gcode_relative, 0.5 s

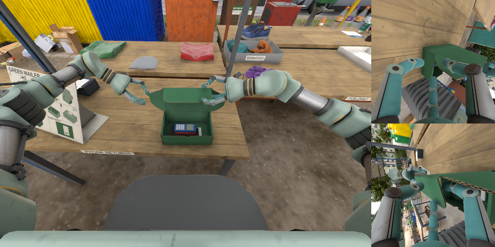R 557 -85 1026, 33 84 -43, -51 -22 -83, 44, tips 0 -30 147, 26 15 147, -27 16 146. L 610 203 957, -2 -71 -70, 61 -56 55, 44, tips 0 30 147, 26 -15 146, -26 -15 146. Base. Head 0 50. Camera 103 0 1377, 64 0 -77, 0 -100 0

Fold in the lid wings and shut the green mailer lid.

T1 G91 G1 X8.8 Y-2.8 Z25.7 A8.0 B36.6 C-7.2 S45.9
T1 M100 (middle) 1.5 -2.2 0.4
T2 G91 G1 X0.6 Y0.1 Z-0.4 A0.0 B0.0 C0.0 S44.2
